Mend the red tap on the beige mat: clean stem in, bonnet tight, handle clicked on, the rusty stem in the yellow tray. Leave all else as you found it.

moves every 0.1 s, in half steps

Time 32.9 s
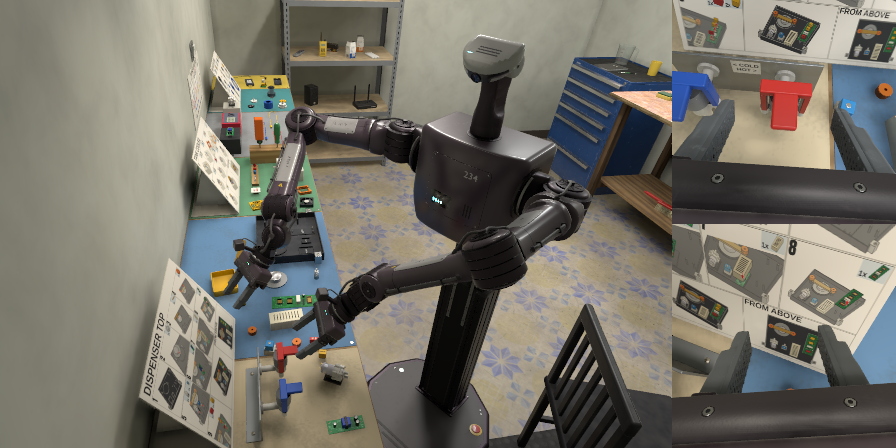C535 R435719463445573461442500582055e483628555 L483721430426566486482500598080e578623396

hold
R506500499
hold
L494508498
L480520498500502500500e482542519
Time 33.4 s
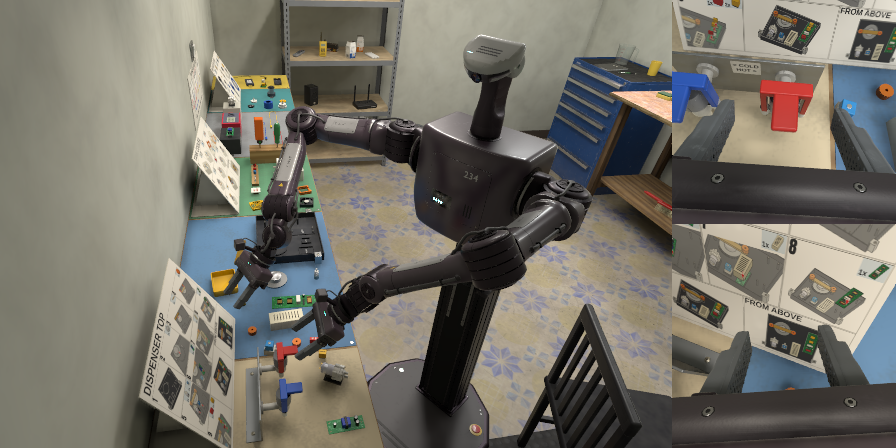C535 R435719463444573461442500582055e483628555 L481722430426566486482500598080e578623397

L466532496e479560522
L460540491e472558532
L459538493e473562538
L466532496e476554537
L475526494e479542537
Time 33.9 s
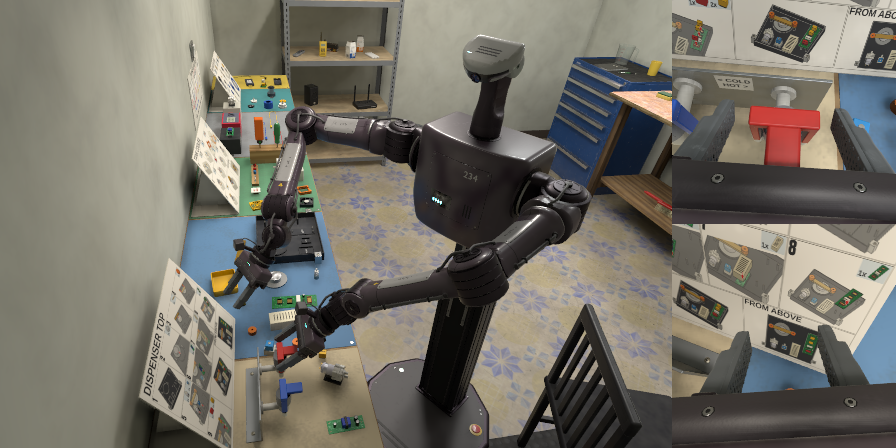C535 R435719463444573461442500582055e483628555 L470731429426566487483500598080e575637401

L481522496e478534538
L486514495500500503460
L494510498500500500460
L500504497500500500460
hold
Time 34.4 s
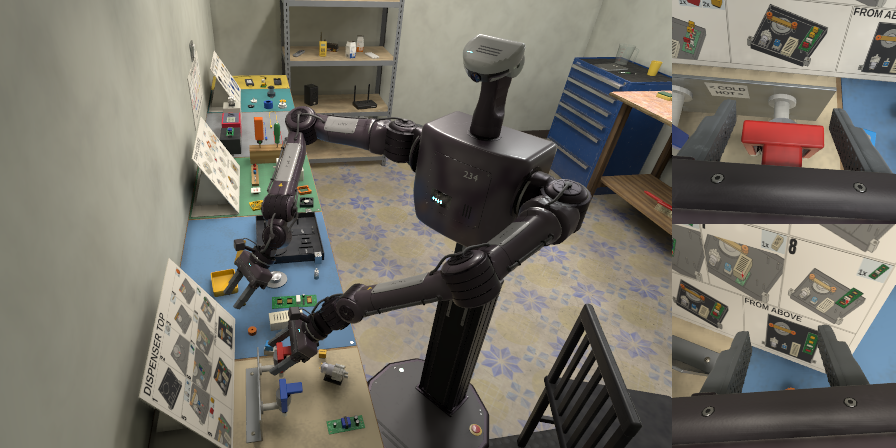C535 R435719463444573461442500582055e483628555 L466734428426566487483500598070e573641404

L506500499500500500460
L506500499500500500460
L506500499499500502490
L506500499500500500490
L506500499500500500490
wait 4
L507488500
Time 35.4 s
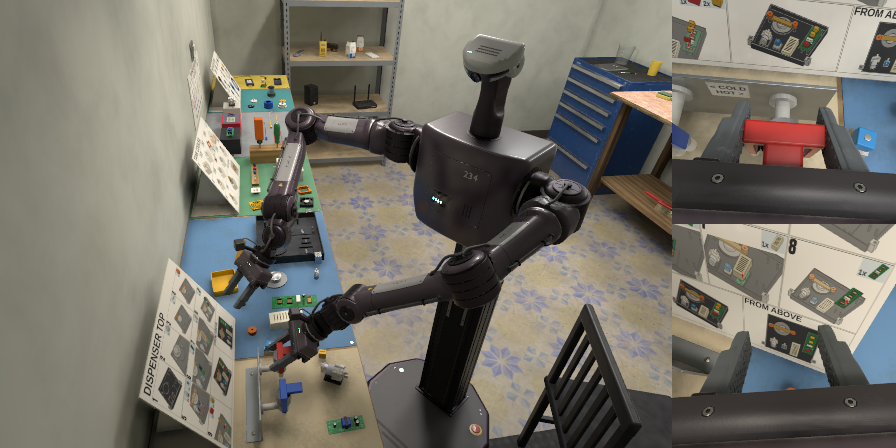C535 R435719463444573461442500582055e483628555 L466734428426566487483500598054e574641404

L510474500
L512452501
R511494498498502499500 L512434501
R519496491490518486500 L509440501
R521502481481536472500 L506440495
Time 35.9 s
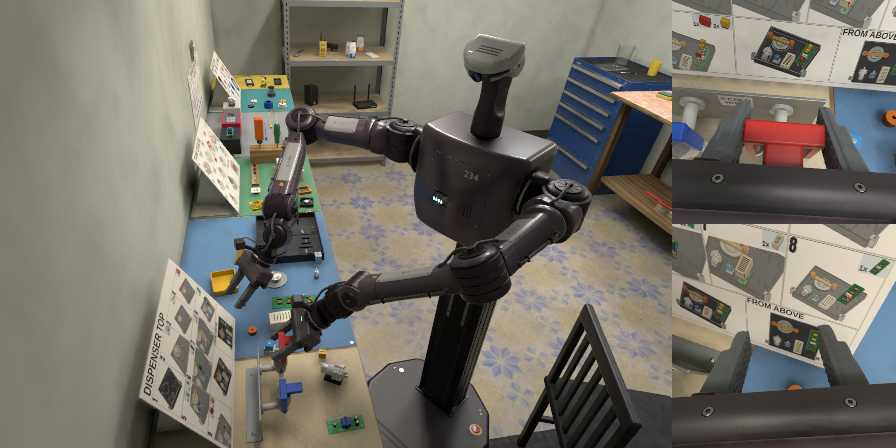C535 R437718462446574461447505585055e483628554 L468722428425565487483500598054e576634400

R526504470473554462500 L527450475501494498500
R534504465471566455500 L556468456502486494500e516472482
R543502464470572452500 L580488442503482492500
R543500467472576453500 L594504437503478492500
R542502468474578457500 L601512434502476494500
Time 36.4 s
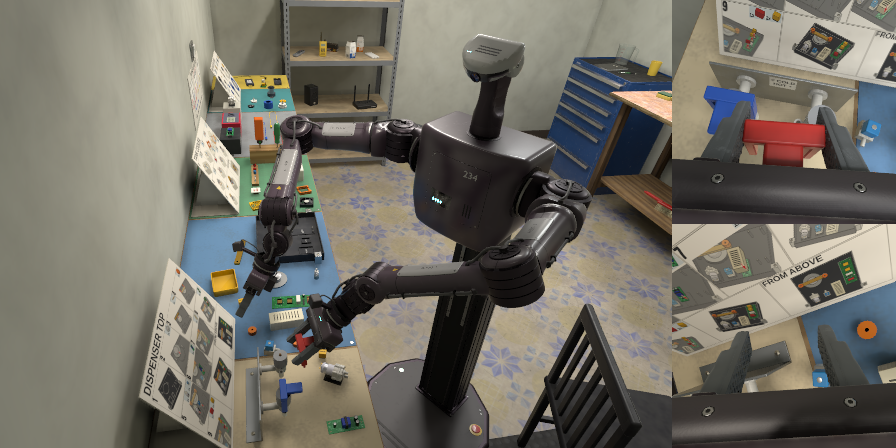C535 R445719453458586470513539591055e480631543 L484715417431570479470499595054e587626389

R540502467477578459500e495512455 L599510433500476493500
R539506466482580460500e496512450 L596510433501476491500e534498480
R537506465483582461500e497516452 L591506434502478494500e534492480
R539508466487584464500e501520454 L575504446501482496500
R540504467487586466500e504518453 L554504462501486496500
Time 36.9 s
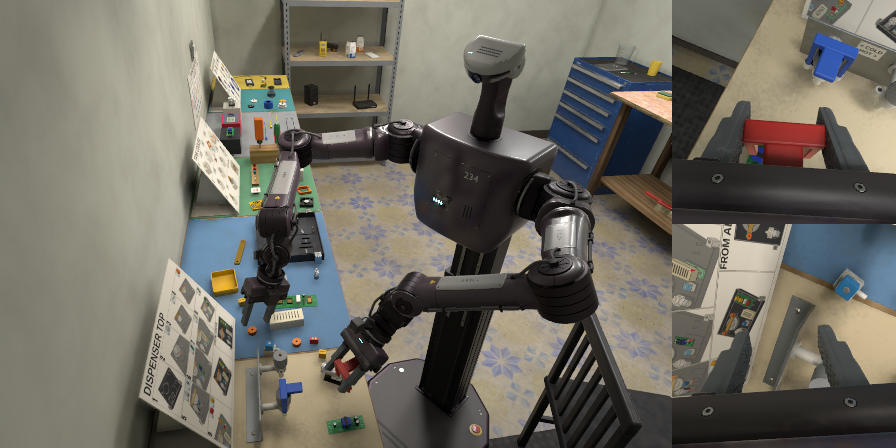C535 R455720444473594481583533544055e479635527 L508717400441574467451499587054e603624380

R540506467490586469500 L529502479
R539508466494586471500 L512502494
R540512467498588472500e512512442
R540512467500588473500e512492442
R541510466503588478500e516482440
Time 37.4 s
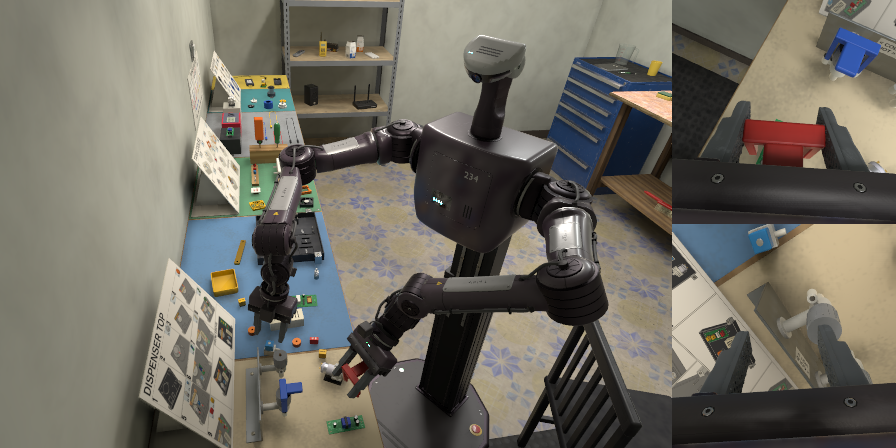C535 R466723435490599492593507464055e482637509 L511717398443574465448500585054e605623379

R540508467506586482500e518480439
R533506474506570485500e517480451
R523506482505550489500e515488469
R513504492503526495500e506494485
hold
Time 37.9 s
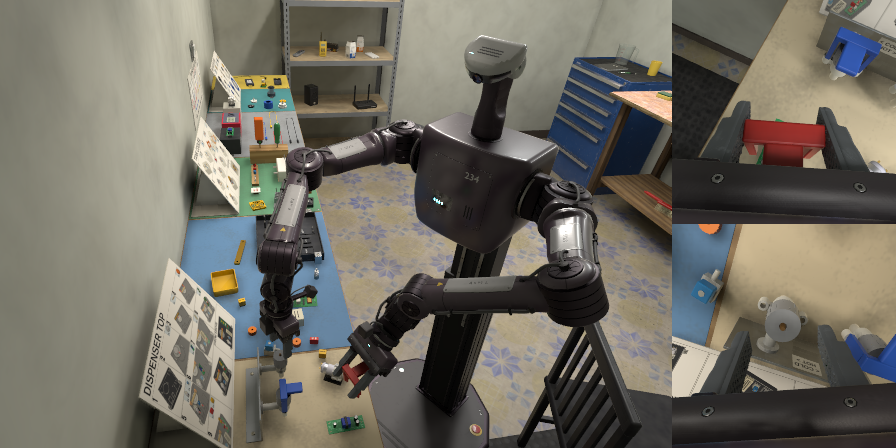C535 R473725429500600500560500420055e487633496 L511717398443574465448500585054e605624379

hold
hold
hold
hold
hold
R504500501 L505502496
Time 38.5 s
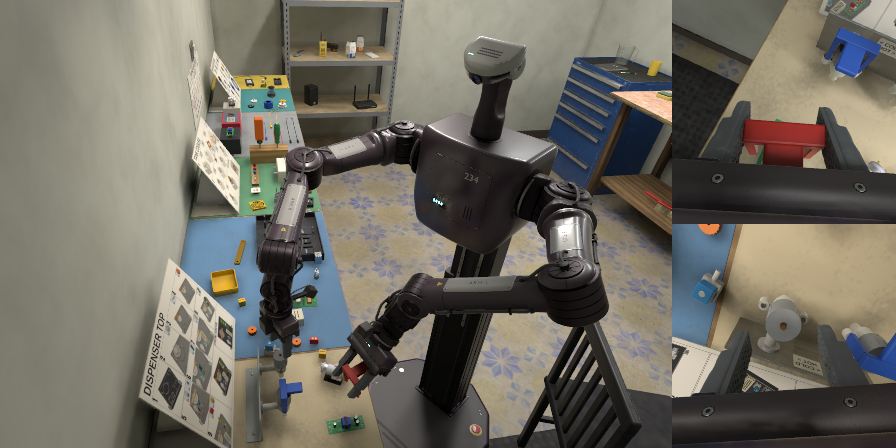C535 R473725429500600500560500420055e487633496 L511717398443574465448500585054e605624379

hold
L506500499
hold
hold
R504520501500512500500
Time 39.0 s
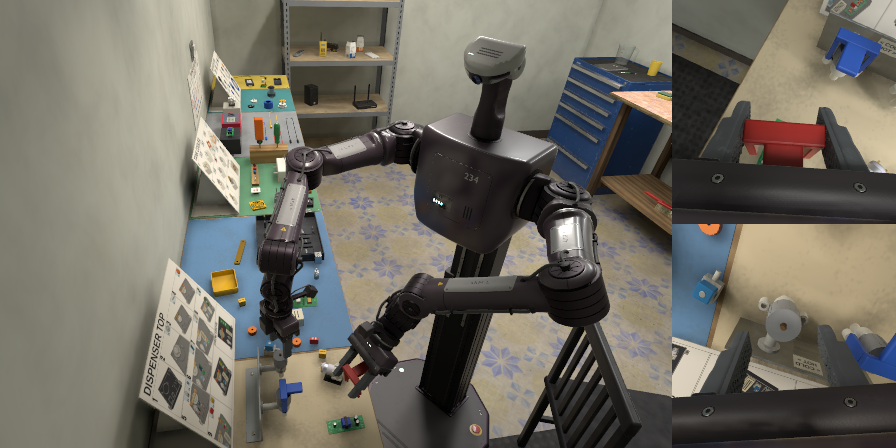C535 R473725429500600500559500419055e487633496 L512717398443574465448500585054e606624379

R503540500500522500500
R503550500500526500500
R503546500499524502500
R503540502499520502500
R503530502500516500460
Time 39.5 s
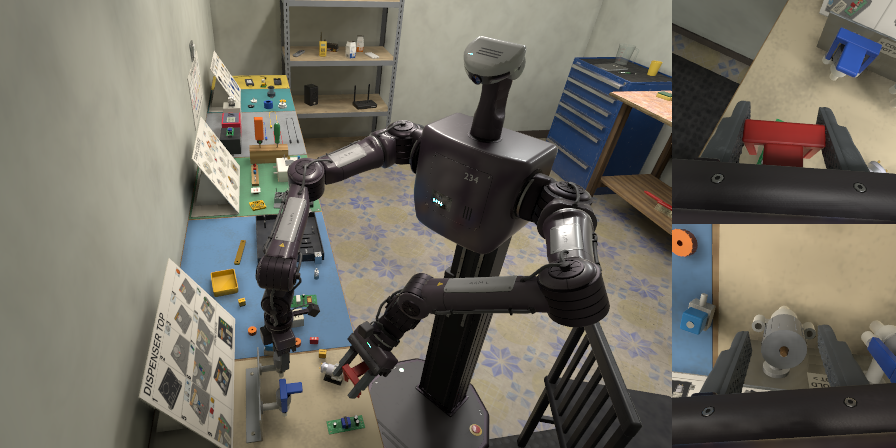C535 R473737429500600500540500408055e489640495 L512717398443574465448500585054e606624379

R504518501500508500460
R504508498500502500460 L504502498
R503502500
hold
R504500501499500502460
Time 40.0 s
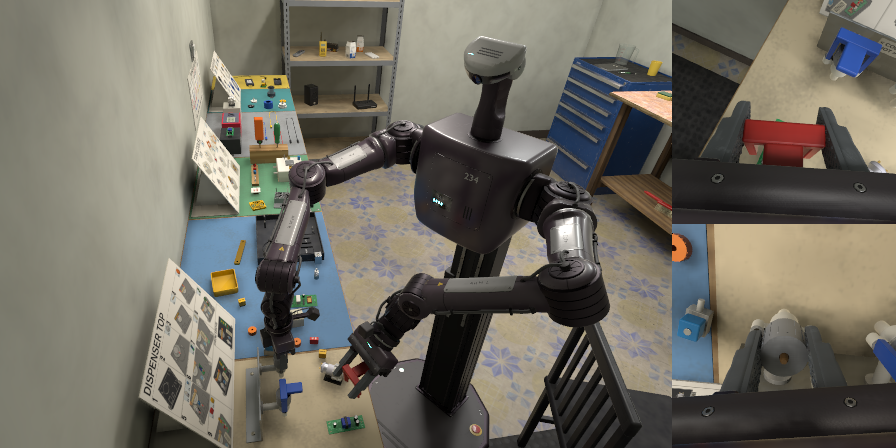C535 R473738429500600500538500408033e489642494 L512717398443574465448500585054e606624379

R504500501499500502490
R504500501500500500490
R504500501500502500490
hold
hold
R504500501500466500500
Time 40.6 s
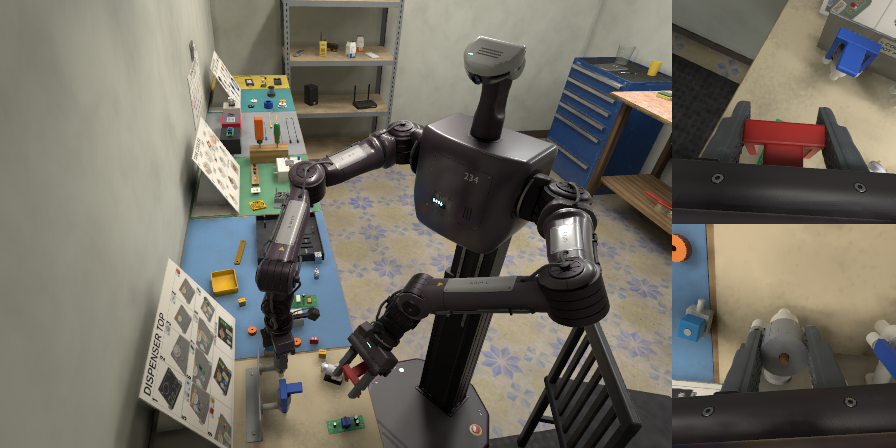C535 R473738429500600500538500407033e489642494 L512717398443574465448500585054e606624379

R504500501500432500500
R504500501500412500500e498480499
R504500501500402500500
R506500499500398500500
R506500499500396500500
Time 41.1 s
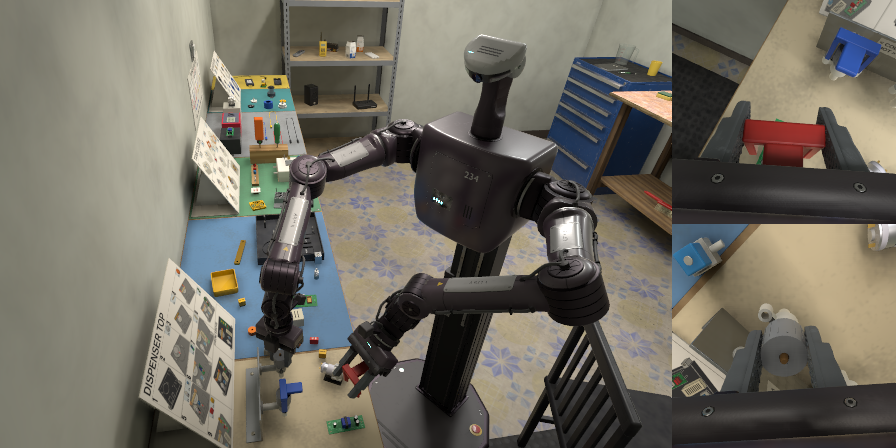C535 R472738429500600500593500464033e490637492 L512717398443574465448500585054e605623379

R506500499500396500500e500478497
R506500499500396500500
R506500499500396500500
R507500500500396500500
R507500500500396500500e497494500
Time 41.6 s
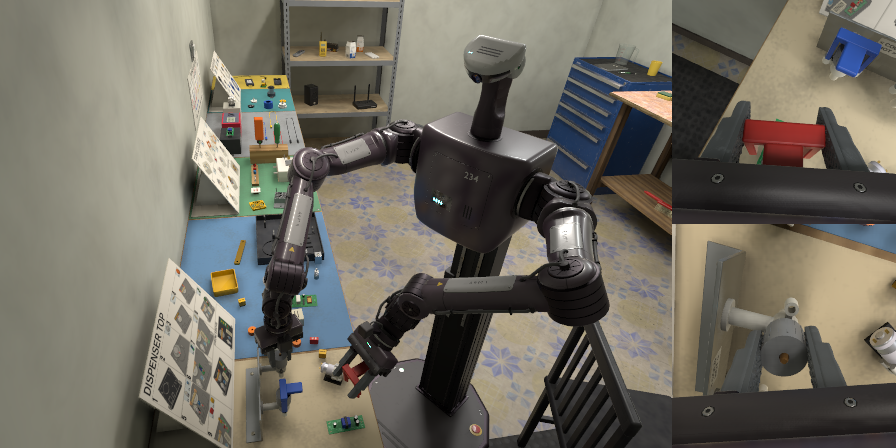C535 R472738429500600500581500559033e490630490 L512717398443574465448500585054e606623379

R507500500500396500500e497502508
R507500500500396500500e497504508
R509500501500396500500e494506505
R509500501500396500500e494508508
R509500501500396500500e494508508
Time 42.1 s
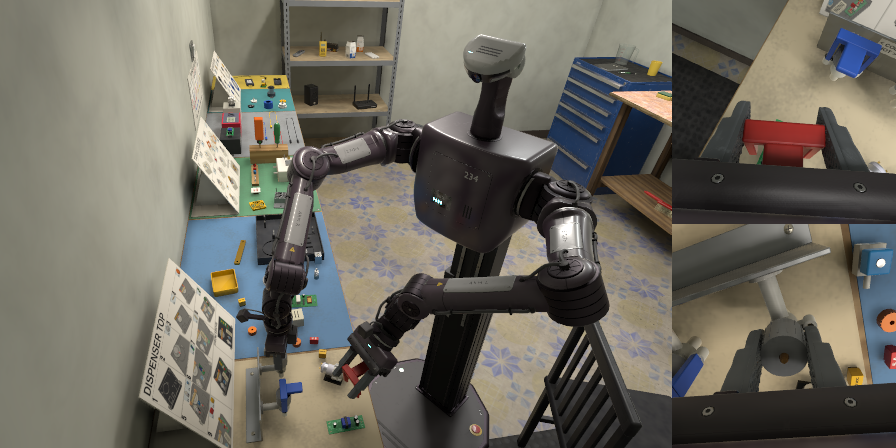C535 R472738429500600500495500600033e490630490 L511717398443574465448500585054e606623379

R509500501500396500500e495506507
R509500501500396500500e495506507
R509500501500396500500e495506507
R508500503500396500500e494506505
R508500503500396500500e495502507
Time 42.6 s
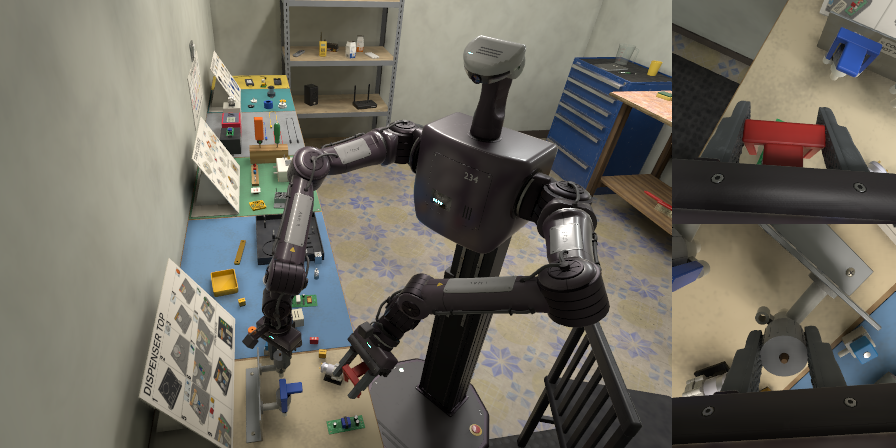C535 R472738429500600500413500550033e491630490 L512717398443574465448500585054e606623379

R508500503500396500500e495504507
R508500503500396500500e494508508
R507500505500396500500e493508507
R507500505500396500500e493508510
R507500505500398500500e494504508
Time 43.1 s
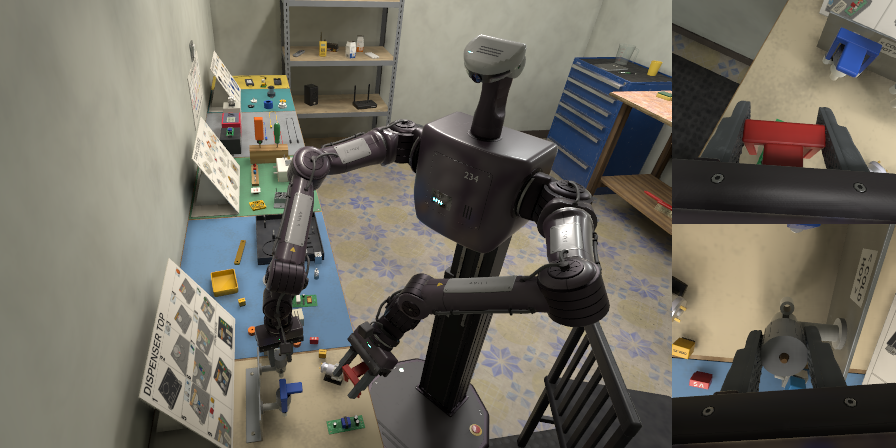C535 R472738429500600500411500455033e490630490 L512717398443574465448500585054e606623379

R505500503500410500500e494506505
R505500503500426500512
R505500503500458500500
R505500503500486500500
hold
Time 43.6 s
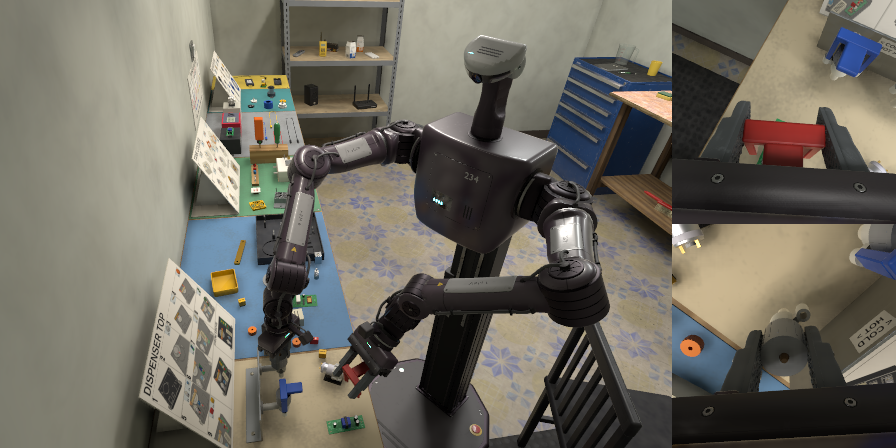C535 R473738429500600500448500415033e491628490 L512717398443574465448500585054e606623379

hold
hold
R503500500500508500500
R501500498500536500500
R501500498500566500500
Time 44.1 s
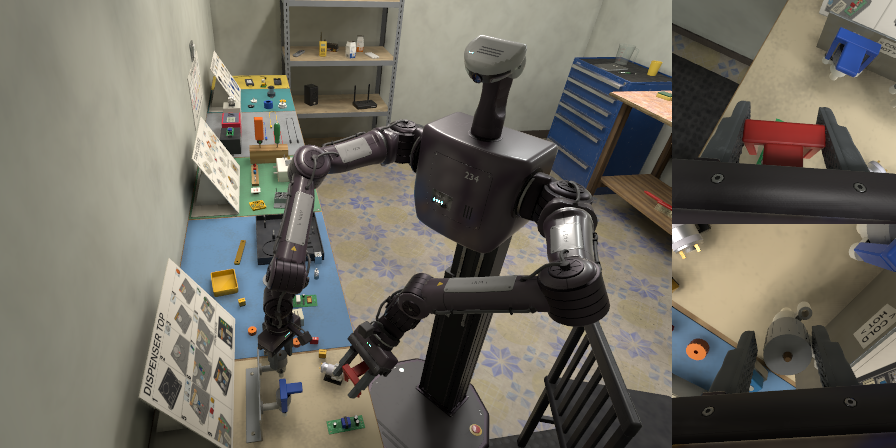C535 R473738429500600500438500422045e490629490 L512717398443574465448500585054e606623379

R503500500500588500500
R504502501502602501500
R504500501502608501500
R504500501500608500500
R503502500500606500500
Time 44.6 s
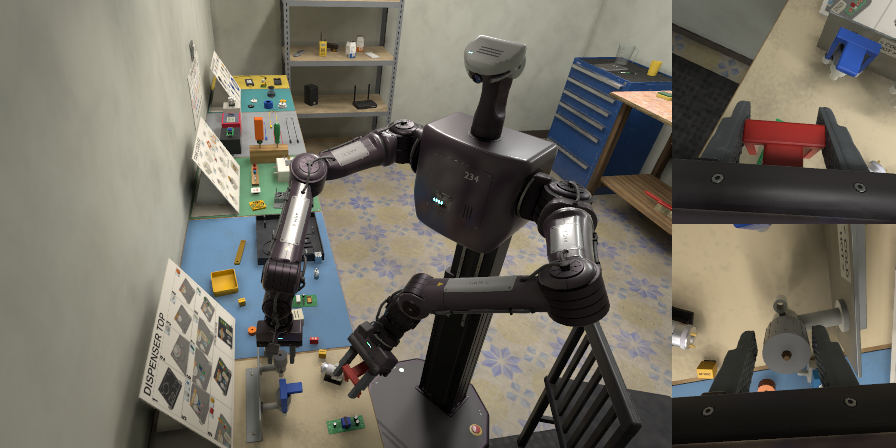C535 R473738429500600500400500494045e489636493 L512717398443574465448500585054e606624379

R502502501500606500500
R504500501500608500500
R504500501500608500500
R504500501502608501500
R503500500502606501500
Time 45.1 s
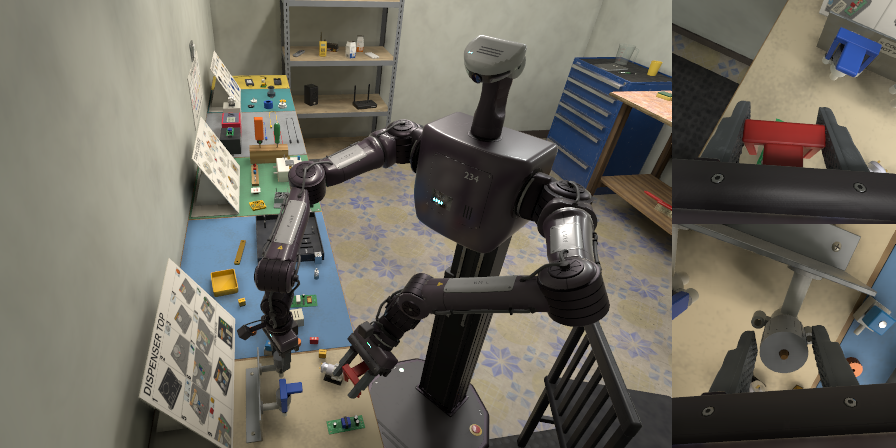C535 R473738429500600500452500588045e489643495 L512717398443574465448500585054e606623379

R504500501500606500500
R504502501500608500500
R503500500500608500500
R504500501500606500500
R504500501502606501500
